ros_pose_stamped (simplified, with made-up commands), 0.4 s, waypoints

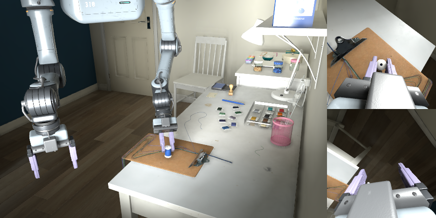R 447 -294 150, 0 0 -100, 0 -100 0, 94. L 338 114 41, 68 -20 -71, -28 -96 0, 27. Base. Camera 1200 -269 611, -85 36 -39, 41 91 -4
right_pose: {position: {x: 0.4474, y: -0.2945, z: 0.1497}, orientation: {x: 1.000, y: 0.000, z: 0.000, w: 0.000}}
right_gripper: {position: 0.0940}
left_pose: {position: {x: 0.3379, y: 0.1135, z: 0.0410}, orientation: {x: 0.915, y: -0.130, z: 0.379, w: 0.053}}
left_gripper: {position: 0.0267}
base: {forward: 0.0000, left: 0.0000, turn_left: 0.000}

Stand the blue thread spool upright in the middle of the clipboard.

left_pose: {position: {x: 0.3377, y: 0.1134, z: 0.0401}, orientation: {x: 0.915, y: -0.131, z: 0.377, w: 0.053}}
left_gripper: {position: 0.0507}
base: {forward: -0.0003, left: 0.0001, turn_left: 0.000}
